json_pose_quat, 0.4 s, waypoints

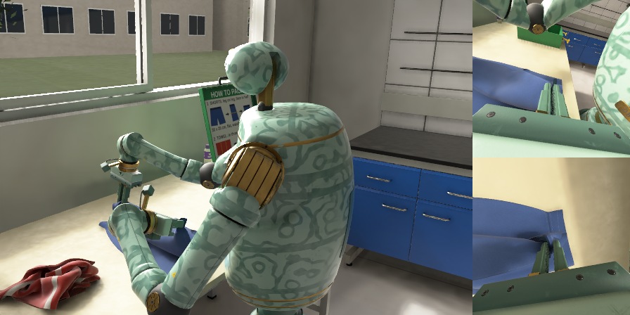R 582 -319 96, 19 0 -98, 87 -45 17, 10. L 311 -80 140, -41 -84 -34, -90 44 0, 5. Base. Camera -40 1111 684, 15 -95 -27, -99 -16 3
{"right": {"position": [0.582, -0.319, 0.096], "rotation": [0.051, 0.849, 0.520, 0.082], "gripper": 0.010}, "left": {"position": [0.311, -0.080, 0.140], "rotation": [0.486, 0.432, -0.696, 0.304], "gripper": 0.005}, "base": [0.000, 0.000, 0.000]}

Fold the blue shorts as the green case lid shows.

{"right": {"position": [0.568, -0.347, 0.096], "rotation": [0.050, 0.849, 0.520, 0.082], "gripper": 0.005}, "left": {"position": [0.296, -0.108, 0.140], "rotation": [0.486, 0.433, -0.696, 0.304], "gripper": 0.006}, "base": [0.013, 0.027, -0.002]}
